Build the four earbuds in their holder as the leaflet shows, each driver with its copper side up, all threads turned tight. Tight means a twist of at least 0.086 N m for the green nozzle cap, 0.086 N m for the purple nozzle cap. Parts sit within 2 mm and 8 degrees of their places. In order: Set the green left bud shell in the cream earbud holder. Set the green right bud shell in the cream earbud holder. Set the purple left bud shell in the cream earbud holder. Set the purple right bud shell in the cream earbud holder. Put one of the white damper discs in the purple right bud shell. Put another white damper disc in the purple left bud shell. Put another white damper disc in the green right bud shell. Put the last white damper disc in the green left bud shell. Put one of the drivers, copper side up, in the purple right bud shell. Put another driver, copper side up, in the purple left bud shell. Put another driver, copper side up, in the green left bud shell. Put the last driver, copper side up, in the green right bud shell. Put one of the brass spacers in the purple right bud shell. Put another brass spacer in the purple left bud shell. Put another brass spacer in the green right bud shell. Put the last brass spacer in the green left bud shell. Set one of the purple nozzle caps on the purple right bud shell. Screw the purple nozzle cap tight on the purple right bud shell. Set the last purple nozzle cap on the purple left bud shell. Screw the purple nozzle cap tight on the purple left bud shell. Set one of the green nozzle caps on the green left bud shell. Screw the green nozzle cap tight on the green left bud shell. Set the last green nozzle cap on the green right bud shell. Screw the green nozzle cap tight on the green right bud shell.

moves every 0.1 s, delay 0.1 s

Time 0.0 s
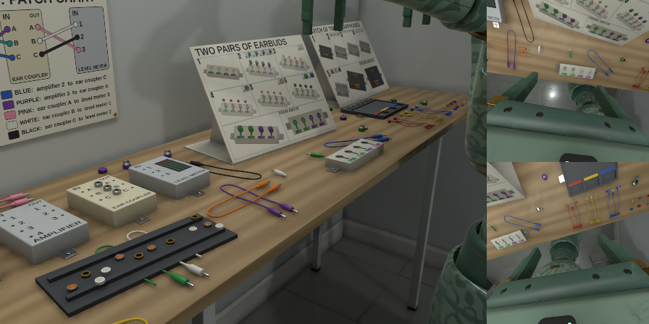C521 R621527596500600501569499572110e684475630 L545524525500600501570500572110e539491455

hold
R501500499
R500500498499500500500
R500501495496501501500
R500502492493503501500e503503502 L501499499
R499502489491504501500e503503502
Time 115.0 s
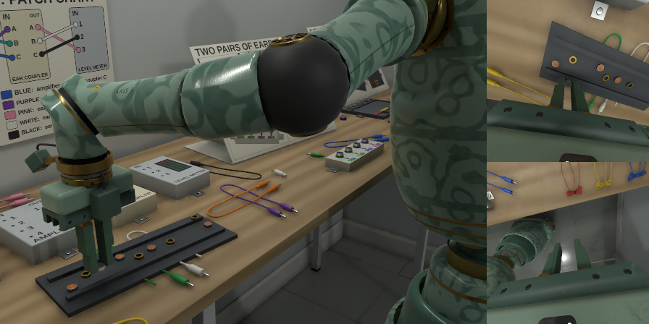C521 R651556570500600500563500578025e716514539 L449588392500600500563500577014e513522359

L519477533500502500500
L525486541500502500500
L527493544500503499500e492494504
L528497546500503499500e488497507
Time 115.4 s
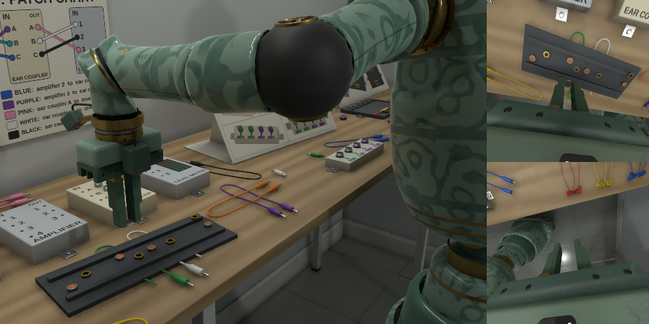C521 R652556570500600500563500578025e716514539 L458580407499600500566501575014e513518359

L528500547e484496510
L528500546500502499500
L528500546501503499500
L529500546501503500500
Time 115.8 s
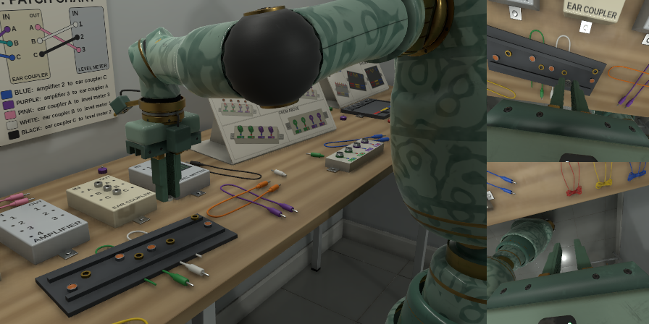C521 R652556570500600500563500578025e716514539 L471579427500600499568501573014e506516363

L529500546
L529500546500502499500
L530500546500503499500
L531500545501503500500
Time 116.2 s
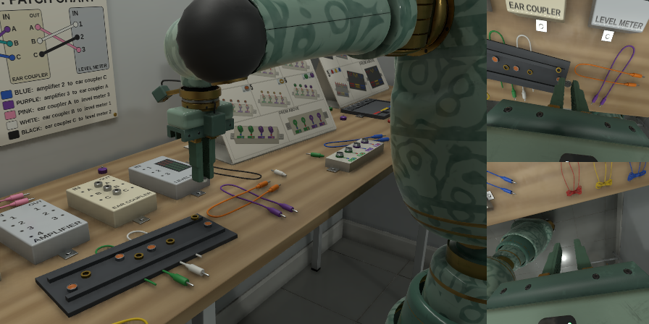C521 R652556570500600500563500578025e716514539 L483579447500600499571501571014e494512374

L532500544501502500500
L532500543501502499500e472492550
L533500542501503499500e476490554
L534499541e480491557
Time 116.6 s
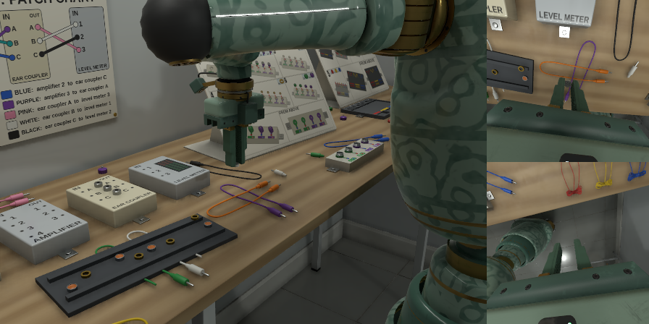C521 R651556570500600500563500578025e716514539 L497579465500600500573500568014e481510394

L537500540501502500500e485496561
L537499540501503500500
L538500538
L540500536500502499500
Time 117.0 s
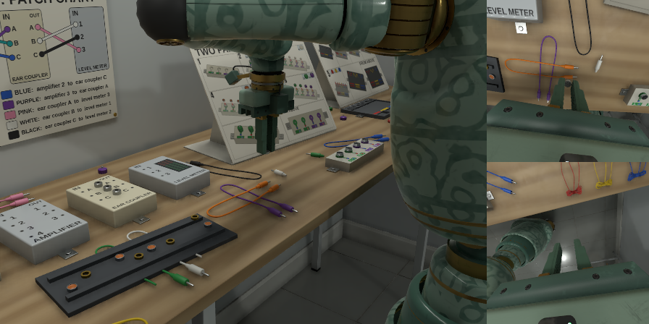C521 R651556570500600500563500578025e716514539 L514579483499600500576501565014e475507421

L542499534501503499500
L543499533501503500500
L543500531501502500500
L544500531501502499500
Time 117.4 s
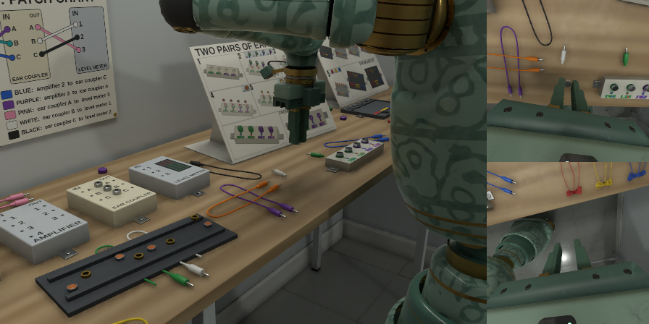C521 R652556570500600500563500578025e716514539 L532579497499600499578501562014e478506449

L545502530501502499500
L543506529500502500500
L536511525500502500500
L528516519501502499500
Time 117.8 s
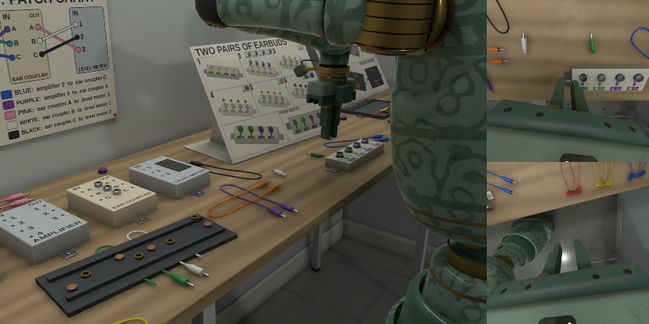C521 R652556570500600500563500578025e716514539 L551581509499600499580501560014e490506472

L516520511
L506520504501501500500
L501513501
hold
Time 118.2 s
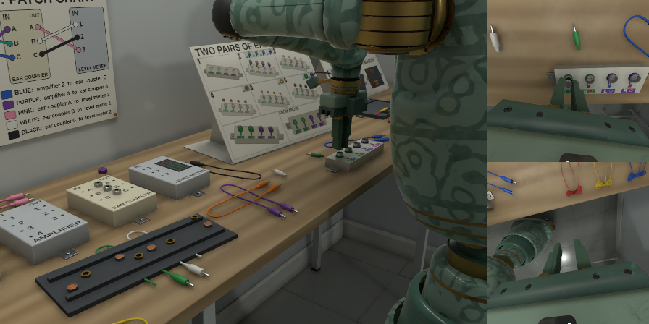C521 R652556570500600500563500578025e716514539 L557589513500600499581501559014e496512480

L500500500
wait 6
L500501500
L501502499
L501503499
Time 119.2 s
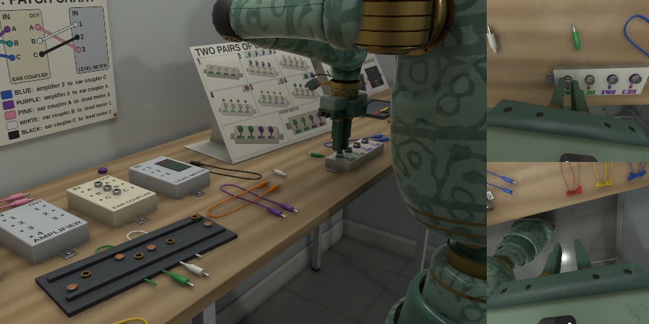C521 R652556570500600500563500578025e716514539 L557590513500600500581500559014e497513480

L500504500
hold
hold
hold
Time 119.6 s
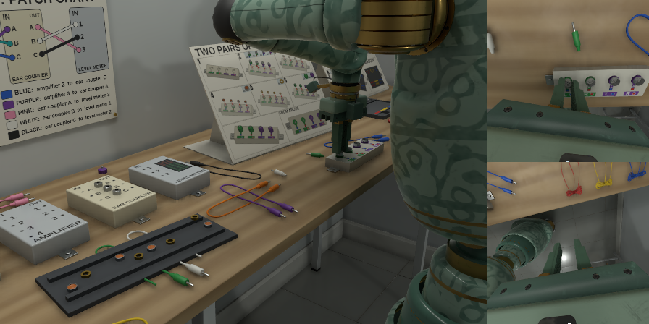C521 R652556570500600500563500578025e716514539 L557592514500600500581500559014e497514480

hold
hold
hold
L500500499500500500503
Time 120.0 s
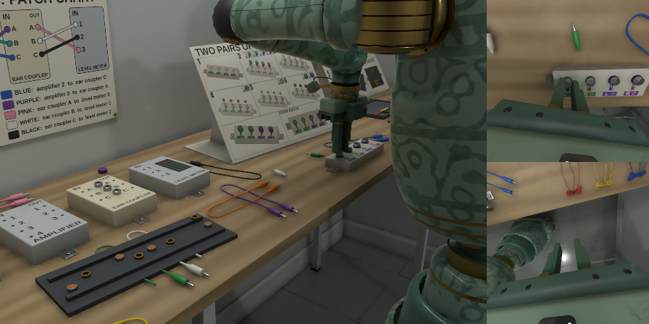C521 R652556570500600500563500578025e716514539 L557592513500600500581500559014e497514480

hold
L500500499500500500503
hold
hold
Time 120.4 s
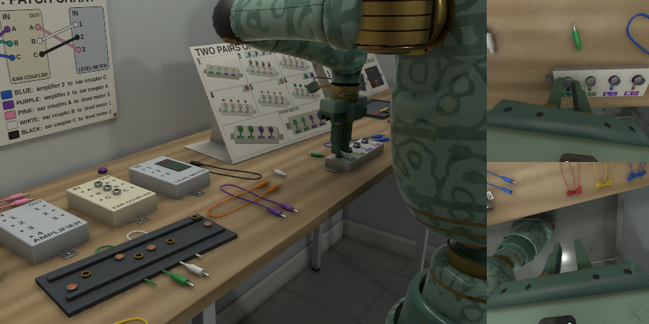C521 R652556570500600500563500578025e716514539 L557592513500600500581500559020e497514480

hold
L499487499
L495475497
L483473491e484483482
L470478483
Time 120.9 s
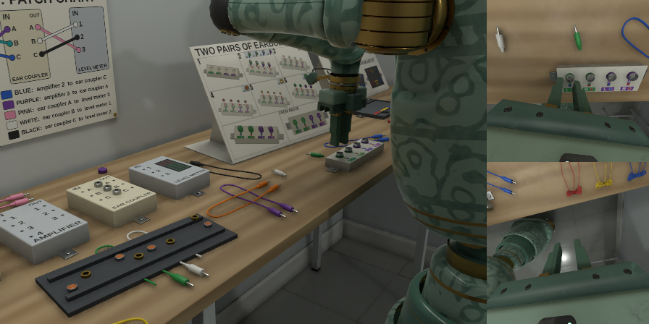C521 R652556570499600500563500578025e716514539 L555585512500600500581500558020e496510479

L459486477
L454492474
L453497472
L453499471
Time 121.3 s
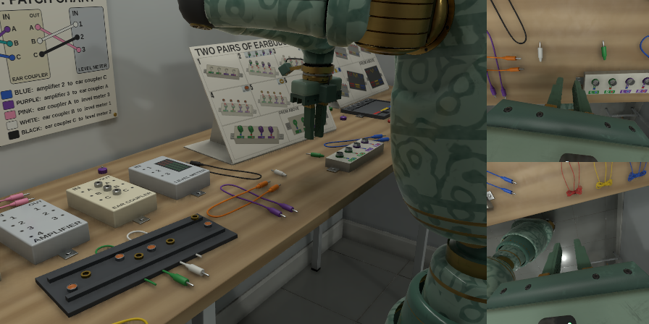C521 R652556570499600500563500578025e716514539 L537579503500600501581500558020e483506462

L454500469499500500500
L455501467
L458501464
L461500461
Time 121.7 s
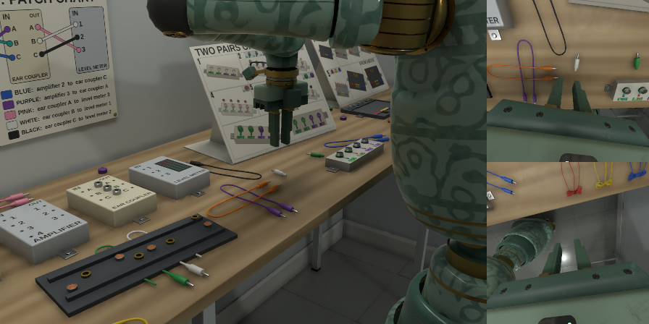C521 R652556570499600500563500578025e716514539 L517579489500600501581499559020e475506436

L463500458
L466500455
L470500453
L473501452
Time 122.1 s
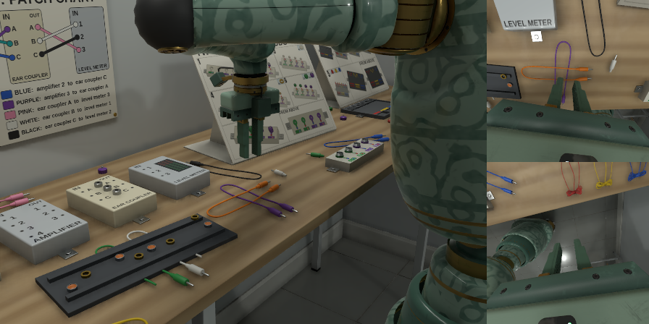C521 R652556570499600500563500578025e716514539 L502579471500600501581499558020e476509408

L475501450
L476501449499500500500
L478505449
L479511451
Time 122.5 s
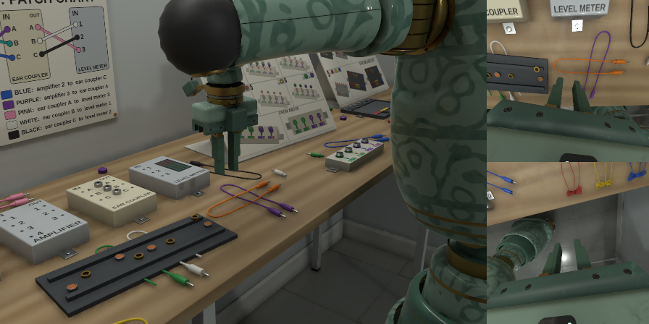C521 R652556570499600500563500578025e716514539 L491580451500600501581499558020e488512381

L483519460e527506472
L488525472e516506484
L493525485e505504496
L497522494e497501502
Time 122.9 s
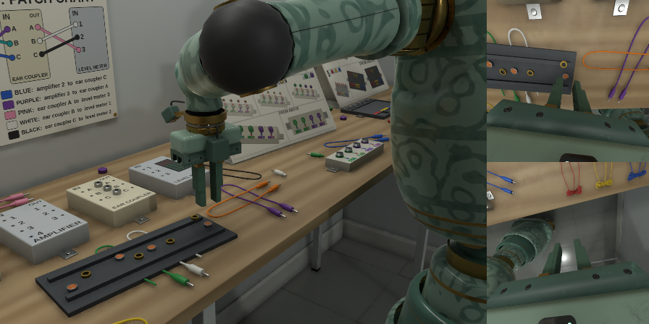C521 R652556570499600500563500578025e716514539 L484589436500600501581499558020e500514368

L500513498e497501503
hold
hold
hold
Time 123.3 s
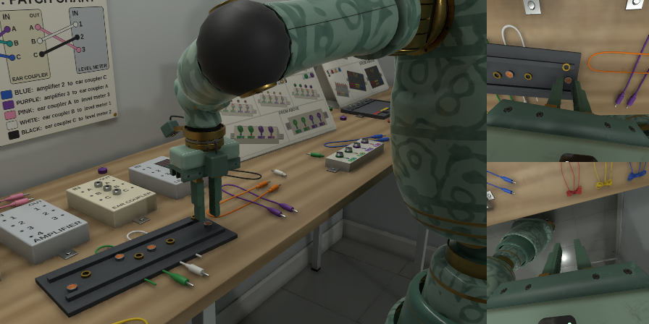C521 R652556570500600500563500578025e716514539 L484593435500600500581500558020e500514368

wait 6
L500500500
hold
hold
L501504500
L501508501
L501509500
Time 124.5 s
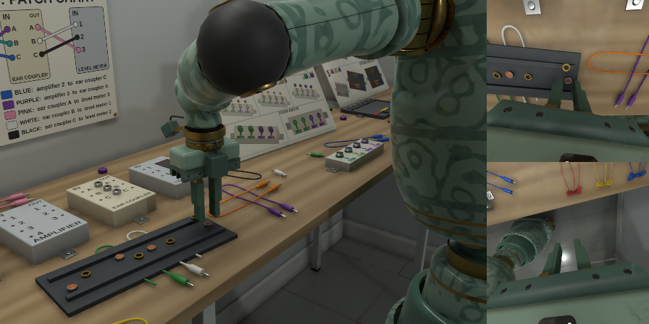C521 R652556570500600500563500578025e716514539 L484594435500600500581500558020e499514369

L501507499
L501504500
hold
hold
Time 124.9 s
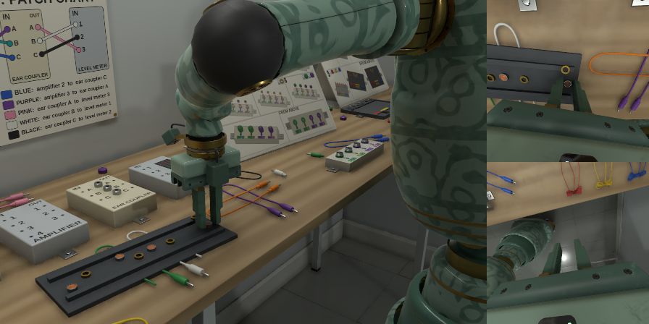C521 R652556570500600500563500578025e716514539 L484597436500600500581500559020e498514370

L500499500500500500497
L500499500500500500496
hold
L500500499500500500497
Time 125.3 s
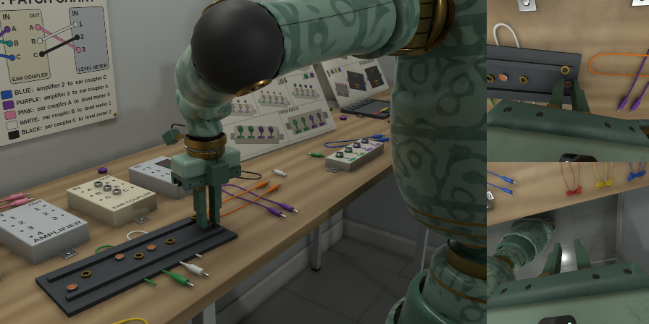C521 R652556570500600500563500578025e716514539 L484597436500600500581500559016e498514370

hold
hold
hold
L500487500
